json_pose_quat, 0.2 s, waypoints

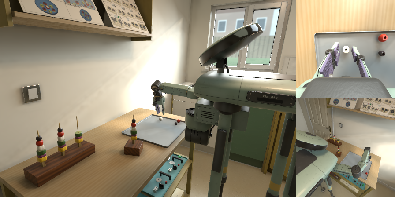R 649 -434 80, -1 -34 -94, -100 3 0, 35. Base. Camera 32 809 574, 49 -83 -27, -86 -52 1
{"arm": {"position": [0.649, -0.434, 0.080], "rotation": [0.123, 0.685, -0.707, 0.121], "gripper": 0.035}, "base": [0.000, 0.000, 0.000]}

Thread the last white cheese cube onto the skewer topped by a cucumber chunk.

{"arm": {"position": [0.648, -0.433, 0.065], "rotation": [0.124, 0.682, -0.711, 0.120]}}
